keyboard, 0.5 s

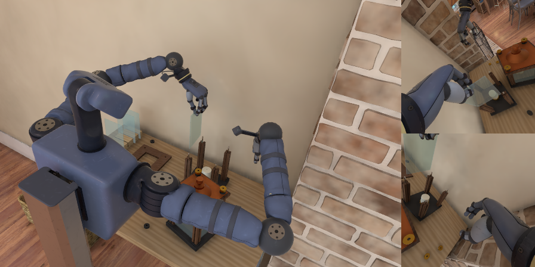R 263 790 921, 1 100 6, 19 -6 98, 38, tips 15 21 124, 24 73 126, 6 74 126, -10 40 66, -21 39 59. L 38 758 1138, 9 99 -8, -88 11 46, 0, tips 15 -41 124, 24 -53 125, 4 -52 125, -10 -41 58, -20 -39 54. Base. Camera 1994, 4 61 79, 100 -7 0

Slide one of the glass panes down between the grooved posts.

L> d9 f30 s5 e2
